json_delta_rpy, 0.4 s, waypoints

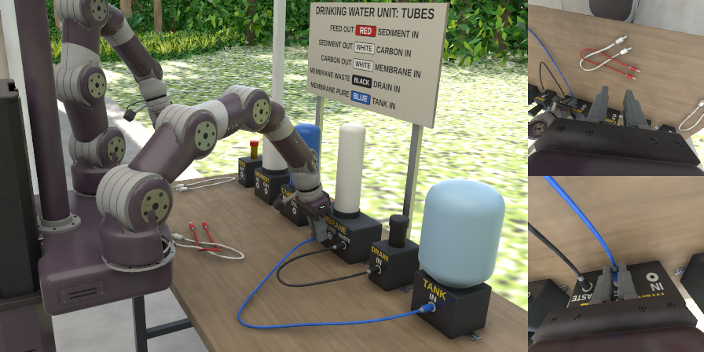R 587 8 54, 28 0 -96, 1 100 0, 13. L 274 276 251, 22 -21 -95, 4 98 -21, 29. Base. Camera -117 -1023 636, 43 84 -32, 89 -45 2

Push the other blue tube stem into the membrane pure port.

{"right": {"position": {"x": 12.4, "y": -0.3, "z": 0.3}, "rotation": {"roll": 0.0, "pitch": -1.1, "yaw": -0.1}, "grip": 0.00}, "left": {"position": {"x": -0.3, "y": -0.3, "z": 0.2}, "rotation": {"roll": 0.1, "pitch": 0.0, "yaw": 0.0}}, "base": {"forward": 0.2, "left": -0.1, "turn_left": 0.0}}
